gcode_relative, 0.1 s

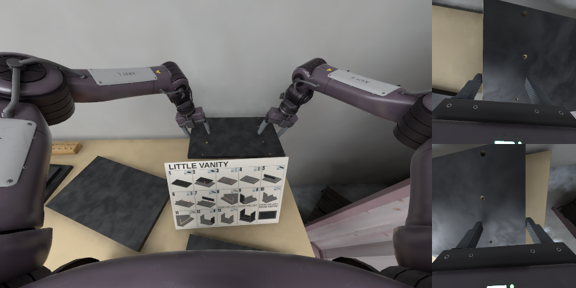R 599 -248 952, -1 25 -97, 0 -97 -25, 85. L 600 79 953, 0 -25 -97, 3 -97 25, 85. Base. Head 0 50. Camera 136 -2 1431, 64 0 -77, 0 -100 0

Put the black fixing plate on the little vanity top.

T1 G91 G1 X0.3 Y-0.3 Z0.9 A0.0 B0.0 C0.0 S80.0
T2 G91 G1 X0.0 Y-0.3 Z0.8 A0.0 B0.0 C0.0 S80.0
